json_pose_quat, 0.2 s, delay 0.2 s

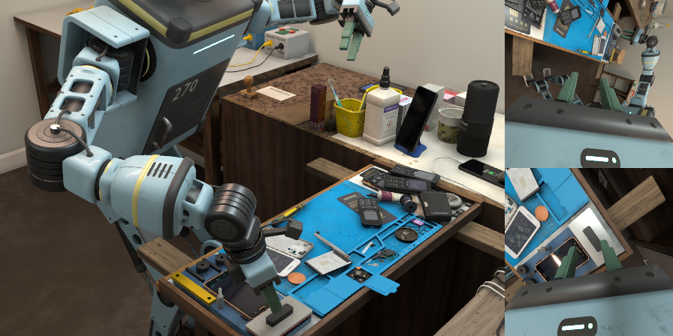R 552 -418 837, 18 30 -93, 78 -63 -5, 43. L 412 225 1089, 9 -72 -69, -14 -70 70, 41. Base. Camera 945 -1145 1535, -45 76 -47, 86 51 0
{"right": {"position": [0.552, -0.418, 0.837], "rotation": [0.099, -0.889, -0.420, -0.151], "gripper": 0.043}, "left": {"position": [0.412, 0.225, 1.089], "rotation": [0.387, 0.919, -0.046, 0.068], "gripper": 0.041}, "base": [0.000, 0.000, 0.000]}

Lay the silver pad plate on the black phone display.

{"right": {"position": [0.564, -0.425, 0.836], "rotation": [0.128, -0.790, -0.577, -0.162], "gripper": 0.039}}
